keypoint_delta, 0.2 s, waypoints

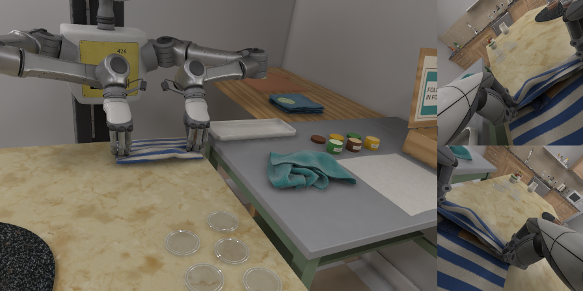R -216 455 838, 0 100 0, 36 0 -93, 0, tips 17 43 134, 25 54 136, 6 53 135, -11 51 131. L -28 455 910, 0 100 0, -36 0 93, 0, tips 17 -41 134, 25 -53 135, 6 -52 135, -11 -51 132. Base. Camera 1245, 6 44 90, 99 -13 0

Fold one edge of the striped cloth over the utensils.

R500499499490501527511501473t497481500i502522500m500520500r500529501 L500501501490500529511500473t497517500i500479500m500476500r500470501 B500501500
